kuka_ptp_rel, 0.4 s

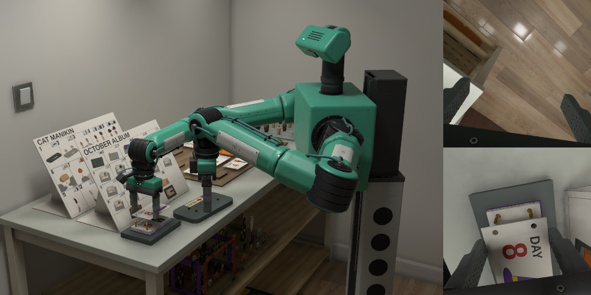R joints 81 -4 -83 59 -101 91 3, 657 122 82, 0 1 -100, 86 -52 0, 73. L joints 110 77 -93 118 102 -102 43, 457 407 252, 0 0 -100, 0 100 0, 110. Torso joints 582. Base. Camera 453 1839 876, -2 -95 -32, -100 2 0

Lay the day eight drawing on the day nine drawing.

R: PTP_REL {A1 -0.64, A2 -0.87, A3 -0.48, A4 -1.57, A5 -0.39, A6 -0.92, A7 -0.61}
R: GRIP(69.3)
L: PTP_REL {A1 0.02, A2 -0.04, A3 0.01, A4 0.04, A5 0.02, A6 -0.02, A7 0.09}
